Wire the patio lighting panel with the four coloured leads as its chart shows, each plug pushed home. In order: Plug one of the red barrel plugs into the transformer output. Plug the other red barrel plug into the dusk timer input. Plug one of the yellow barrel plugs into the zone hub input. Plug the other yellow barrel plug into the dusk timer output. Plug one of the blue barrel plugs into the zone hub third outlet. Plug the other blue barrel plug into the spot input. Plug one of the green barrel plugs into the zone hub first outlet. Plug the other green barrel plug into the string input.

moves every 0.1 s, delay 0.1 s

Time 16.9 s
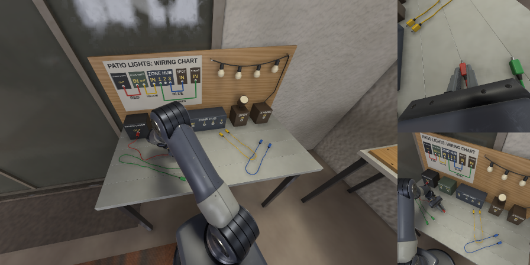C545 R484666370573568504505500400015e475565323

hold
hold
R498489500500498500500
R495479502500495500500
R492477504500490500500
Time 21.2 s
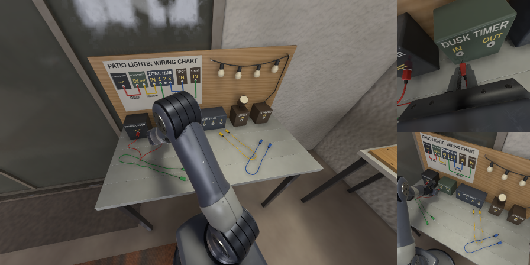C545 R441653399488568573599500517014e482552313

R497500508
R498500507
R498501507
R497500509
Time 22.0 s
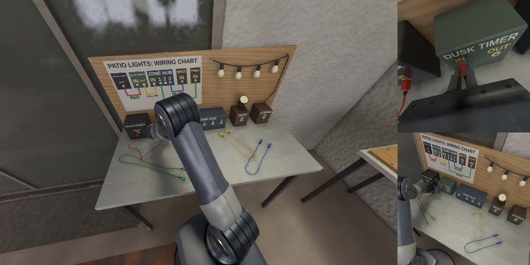C544 R439653406488568572599500517014e482554316

R500501498
hold
R500501498
hold
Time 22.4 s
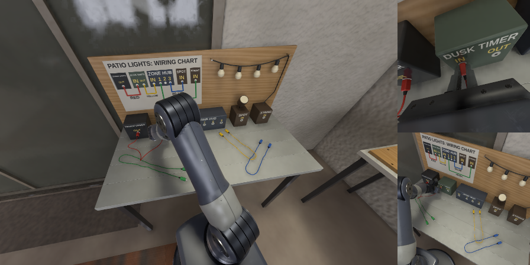C545 R439653406487568573599500517014e482554316

hold
R500501498500500500515
R500501498500500500514
R500501498
hold
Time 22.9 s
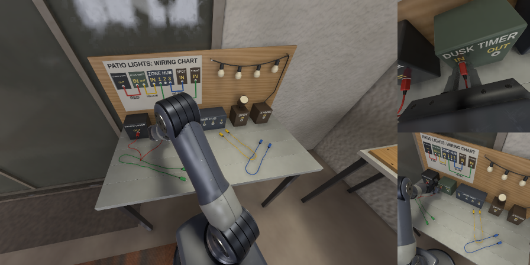C545 R439653405487568573599500517028e482554316

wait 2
R500489493501499500508
R504479487503498501500
R519476486503496500500
R536483490502494499500
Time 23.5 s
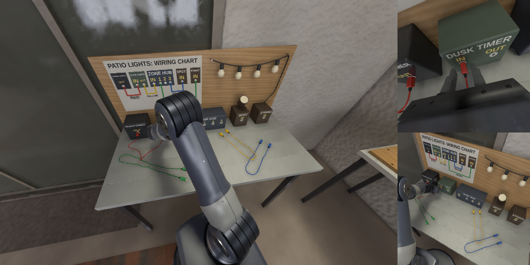C545 R440649403486566574598501518036e484551312

R547490495500493498500
R552497498498493497500
R553500501497494498500
R553502502497495500500
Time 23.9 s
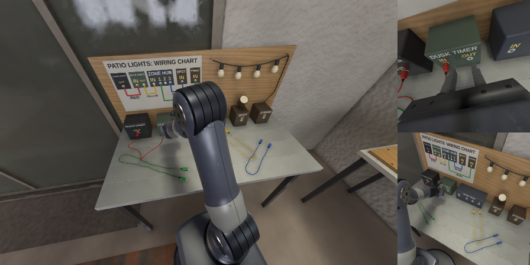C545 R459643400480566572596498528036e497543308

R552503502497495501500
R553504502498494501500
R553504502499494501500
R553504503500494501500
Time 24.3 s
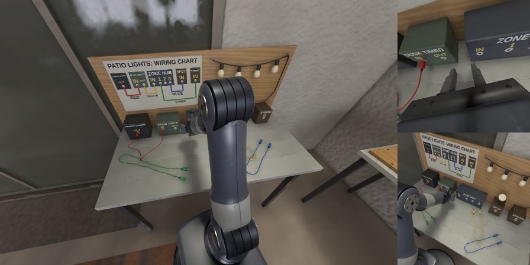C545 R483644402474569567593500536036e510540307

R553505502501494501500
R552505503502494500500
R553506503503493500500
R553507503503492500500
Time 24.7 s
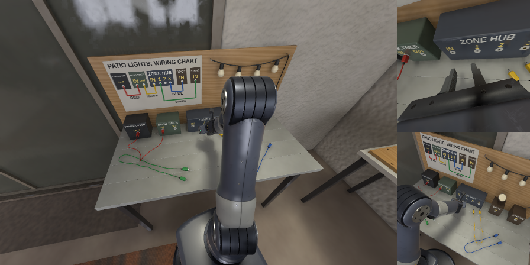C545 R506645403466568565589502545036e522540309

R553509504503493500500
R551511504503494500500
R543514503502495500500
R534517502501496500500
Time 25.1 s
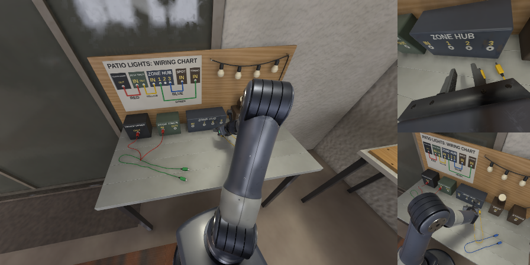C545 R529649405458565564584500555036e535545315

R520515501500497500500
R509512499
R502507499500499500500
hold
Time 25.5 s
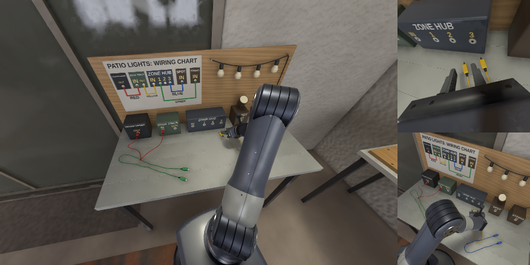C545 R539654406455564562581500559036e542550319

hold
hold
hold
R495514505
R491527510
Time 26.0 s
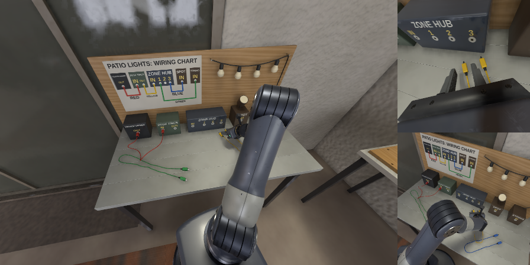C545 R539655406455564562581500559036e543550320

R490527510
R493518506
R496510502
hold
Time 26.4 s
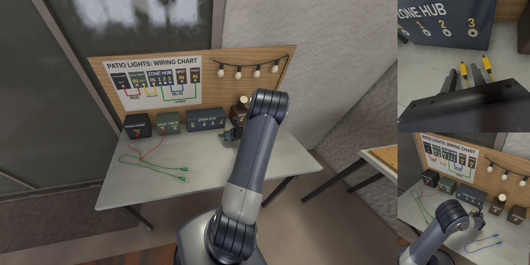C545 R536665409455564562581500559036e543557328

hold
R499501499500500500464
hold
hold
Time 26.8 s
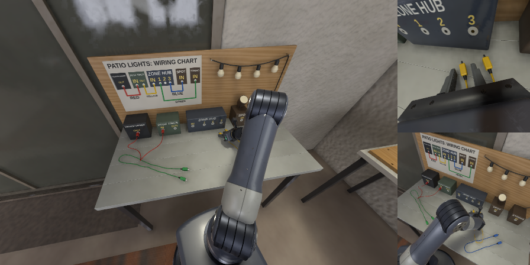C545 R536666410455564562581500559032e543557328

R499500499
hold
hold
hold
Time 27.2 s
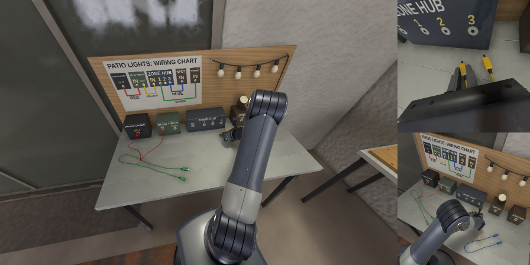C545 R536666410455564562581500559014e543557328

hold
R498489497501500499500
R495477493501502499500
R485468489500506498500
R474467486499509498500
R464473484498510497500
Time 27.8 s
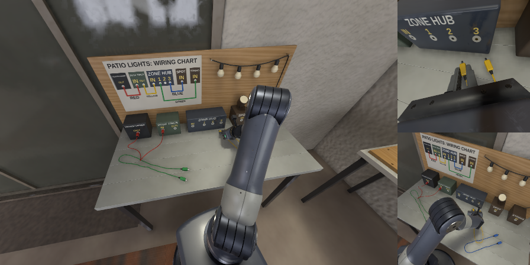C545 R533657407458565564583499556014e539550322

R458484484496511497500
R454493485496511496500
R455499486496510495500
R465501490497507495500
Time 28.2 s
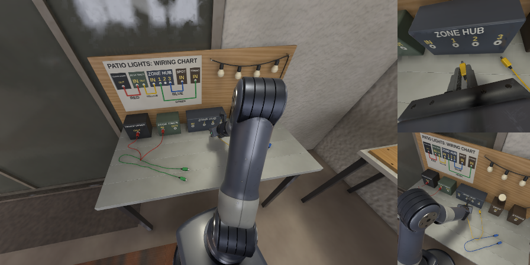C545 R517649401472570566591496542014e525541310

R477502495498505497500
R483503497499504498500
R484503498500504498500
R484504497500505498500
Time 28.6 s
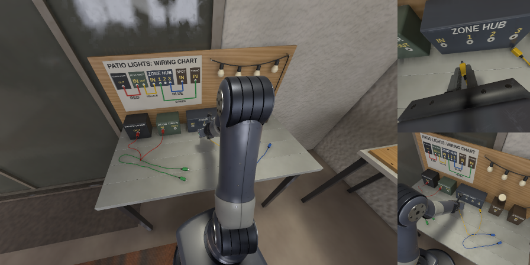C545 R505649399482573566594492533014e517539307

R483503498500505498500
R482503501501506499500
R482504503501508500500
R483505503502509500500
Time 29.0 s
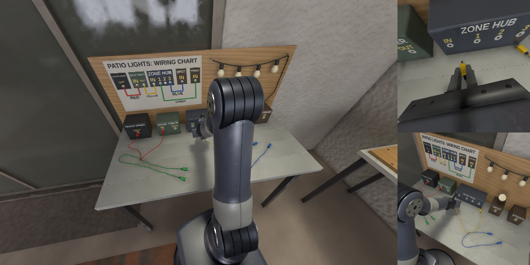C545 R498650399490573567596490526014e512540307

R485505506503507499500
R487505509505504499500
R491504511506501499500
R492502511506499500500
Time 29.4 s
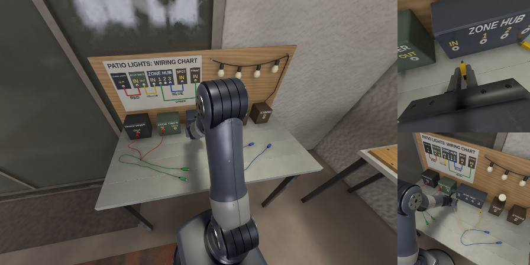C545 R492652402497571571598488515014e507542311

R493501509505499501500
R494501507505498501500
R495501505
R497500503502499501500
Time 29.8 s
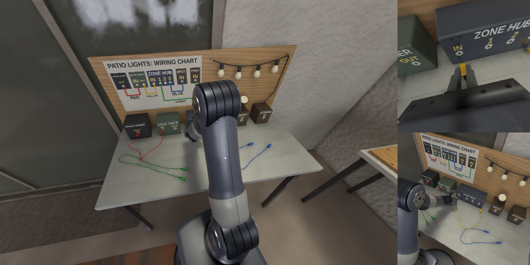C545 R490653406496565576598488516014e505545315

hold
hold
hold
hold
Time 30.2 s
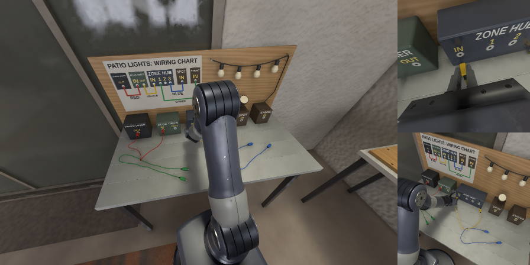C545 R490653407495563577598488517014e505546316

hold
hold
hold
hold
hold
R497499500
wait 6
R497499505
R496499510
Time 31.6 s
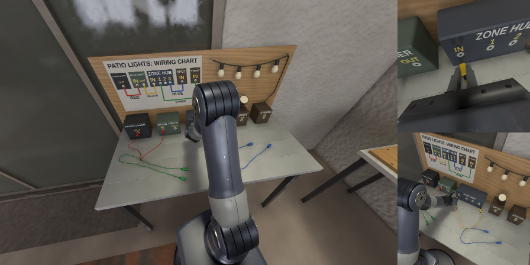C545 R490653407494564577598488517014e505546316

R496499511
R497499509
R497499508
R496499508
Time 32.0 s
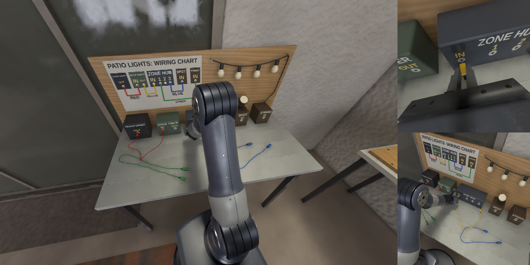C545 R489653411495564577598488517014e505547318

R497500510
R497499512
R497500511
hold
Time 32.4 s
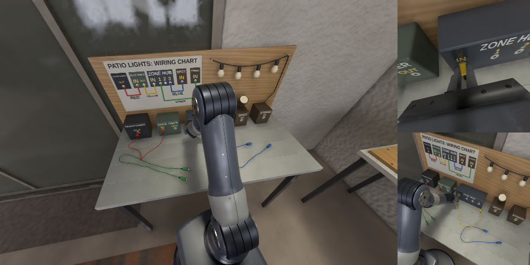C544 R488653414494564577598488517014e504548320

R498500503
R498500500
R498500499
hold
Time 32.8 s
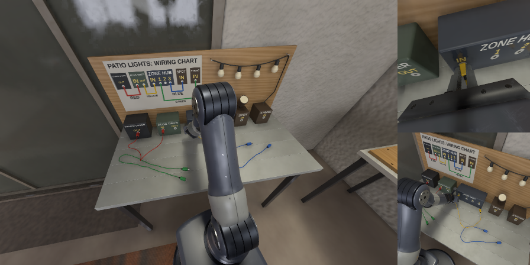C545 R488653414494564577598488517014e504548319

hold
R499499499500500499515
R499499499500500499514
hold
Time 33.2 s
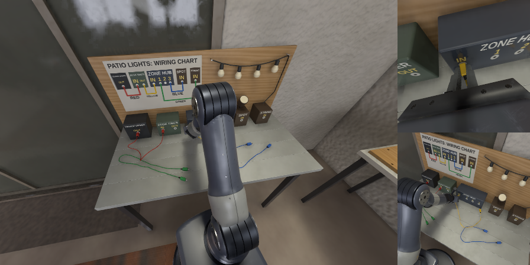C545 R489653414495563577598488517019e504548319

R498499500
hold
hold
R499497498499501500500
R499494496498502500500
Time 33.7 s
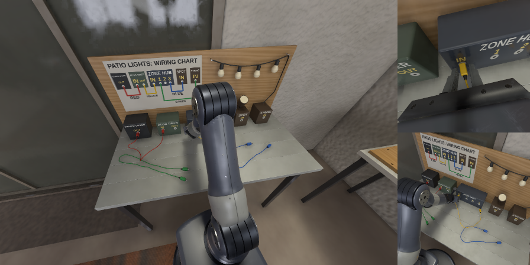C545 R489653414495563577598487517028e504548319

R499491494498502501503
R500488492497502501500
R502485490497499500500
R504484489497497500500
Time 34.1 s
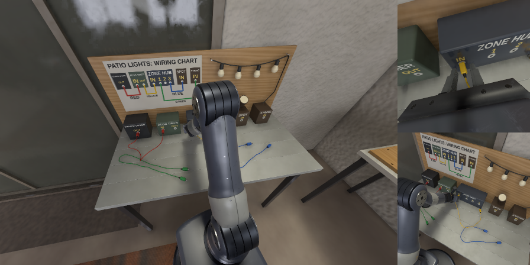C545 R489650411497566575598489514031e505545316

R507490493498497500500
R507495497500497500500
R507500499500497500500
R508501499500497499500
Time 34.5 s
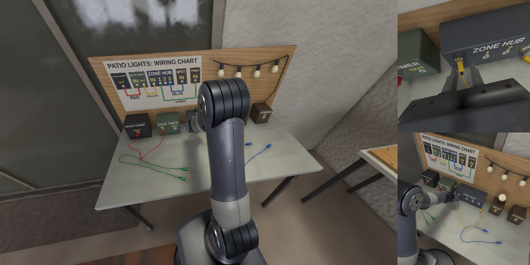C545 R491645409494568573598489518031e509542311

R508501499500497499500
R507501498499497499500
R507502498499497500500
R508501499500497500500
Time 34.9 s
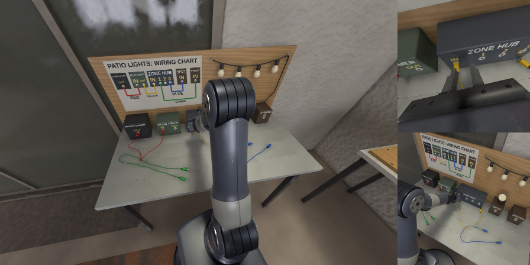C545 R495644409490568572597489524031e511541310

R508498501501497500500
R508497501501498500500
R511500499500497500500
R517502500499496501500
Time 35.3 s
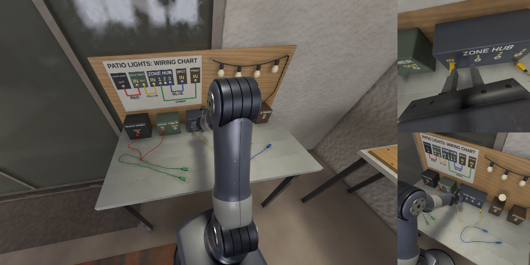C545 R498643410487568572596489527031e513541310

R522502502500496503500
R523501503500496503500
R527501504501494503500
R536503506502491503500
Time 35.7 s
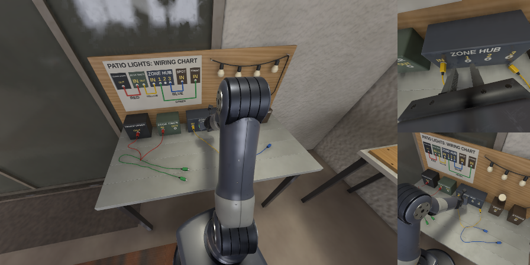C545 R508643411480568571594492533031e519541311

R545504508502489503500
R549505509501487503500
R549507509501487503500
R548510508500487502500
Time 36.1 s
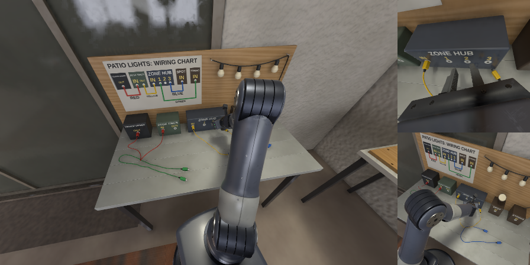C545 R526644414466565568588496548031e531545316

R544513507499488501500
R536517505499491501500
R526519503499493501500
R514516501
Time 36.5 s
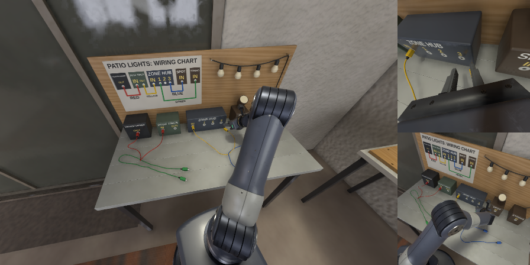C545 R545650418453564560578499562031e545554324

R505511500500498500500
hold
R499501500500500500500
hold
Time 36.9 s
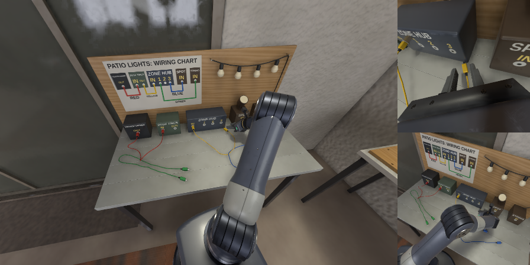C545 R549655418450564558575500566031e549558327

hold
hold
R494515504
R490528509500501500500
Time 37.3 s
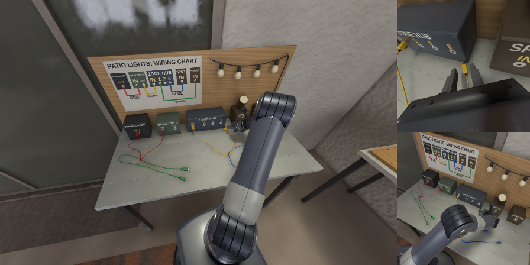C545 R549655419450564558575500566031e549558327

R490529509
R492519505
R496510502
hold
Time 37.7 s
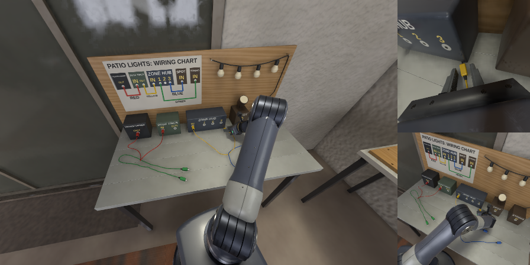C545 R545665422450565558576500565031e549565333

hold
R498500499500500500469
hold
hold
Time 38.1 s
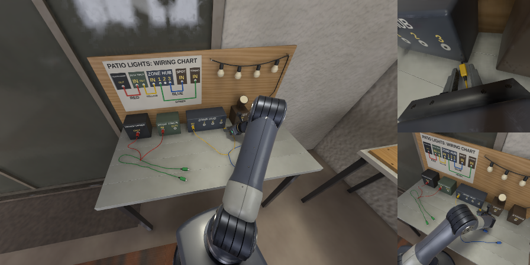C545 R545666422450564558576500565027e549565334

hold
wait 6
R500501498
hold
hold
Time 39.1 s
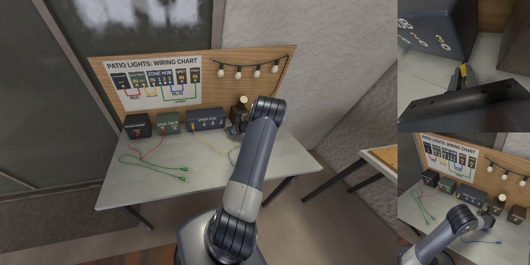C545 R545666422450564558576500565014e549565334

hold
R499491491500501500500
R498480482500502499500
R492469473501504499500
R483465468500507500500
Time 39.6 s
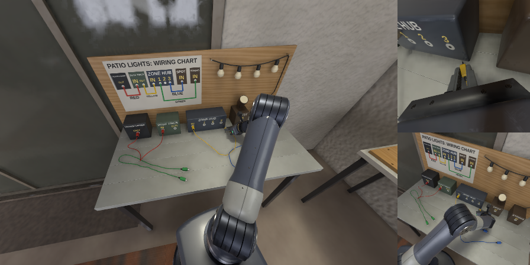C545 R545662419451565559577500564014e548561330

R472468467499508500500
R463474469499508500500
R456482473498508500500
R452488477497508500500
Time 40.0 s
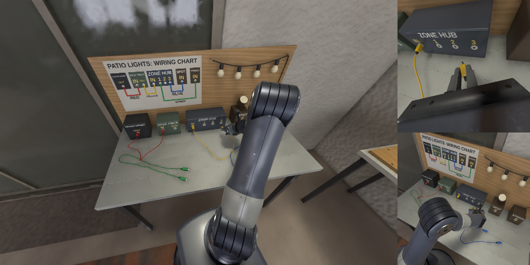C545 R535648405459565564584500555014e537545314

R449493480497508500500
R447496481497508499500
R446499483496508499500
R446501485496508499500
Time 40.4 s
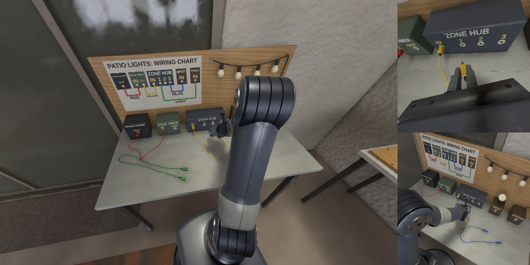C545 R514644396468568565590501544014e524538304

R445502487497507498500
R445504489498507498500
R444505493500508499500
R445507497501509500500
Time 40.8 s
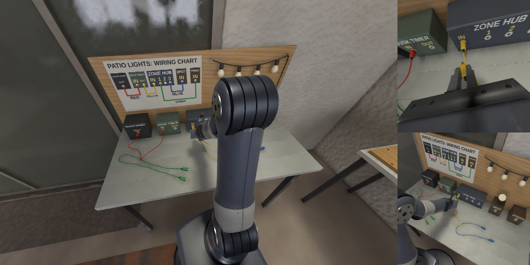C545 R491644391477572565594500533014e513536299

R447510504502509501500
R450512512504508502500
R459513520506505502500
R472512525506503501500
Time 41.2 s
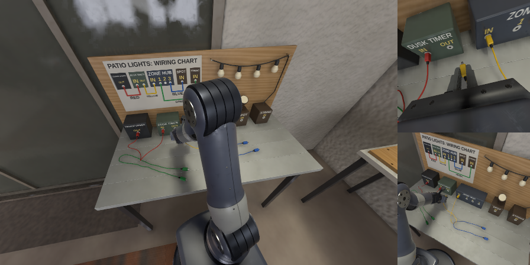C545 R468648393486570570598500520014e500541305

R484509521505501501500
R493505514
R497502506
R499500501501500500500
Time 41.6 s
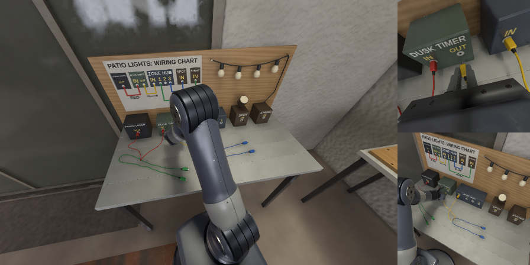C545 R460653401487565575598500517014e493547313

hold
hold
hold
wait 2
R498500505
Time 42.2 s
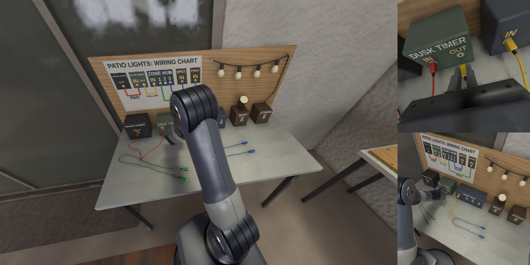C545 R460653402487564575598500517014e492548313

R497500510
R497500511
R497499509
R497499508
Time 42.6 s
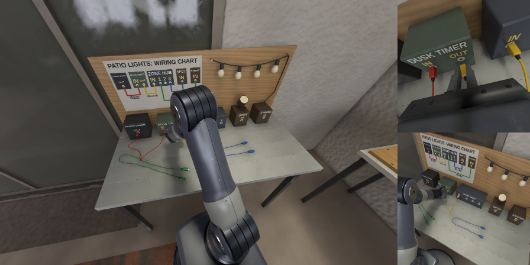C545 R460653406487564575598500517014e492549315

R498500508
R497500509
R498501511
R498501510
